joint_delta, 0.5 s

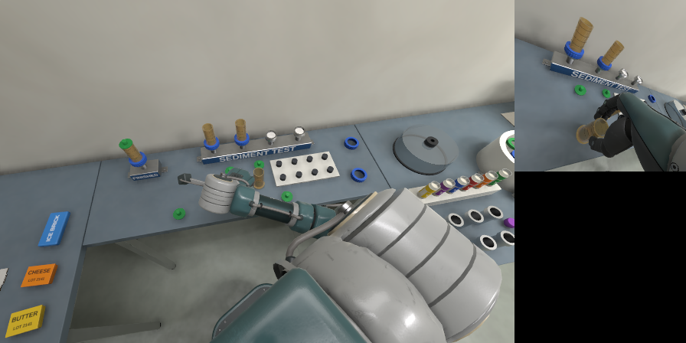R joints 3 28 -32 121 -13 -109 87, 402 -193 78, 1 1 -100, 54 -84 0, 31, tips 15 21 125, 24 67 126, 6 68 125, -10 40 66, -22 39 60. Torso joints 762. Base. Head -38 58. Camera 106 -46 709, 42 -33 -84, -62 -78 0

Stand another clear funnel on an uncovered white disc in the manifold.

R527504525549520438462483t501519496i499491497m500492497r500500495l502500495 B500500500
